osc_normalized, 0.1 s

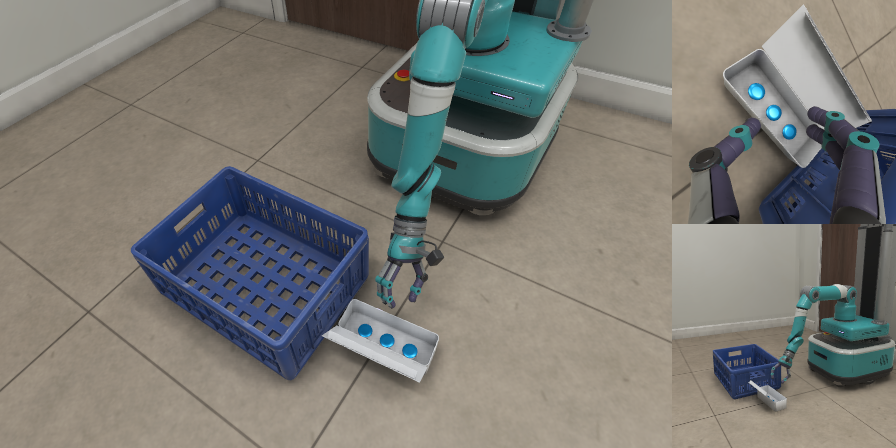R 584 116 131, 58 23 -78, 76 -49 42, 42, tips 0 -29 122, 10 28 123, -10 27 123. Camera 975 282 844, -51 -40 -76, -56 83 -6

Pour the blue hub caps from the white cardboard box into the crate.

[0.002, 0.023, 0.030, 0.057, -0.003, -0.087, 0.20, 0.000, 0.000, 0.000, 0.000, 0.000, 0.000, 0.000, 0.000, 0.000]
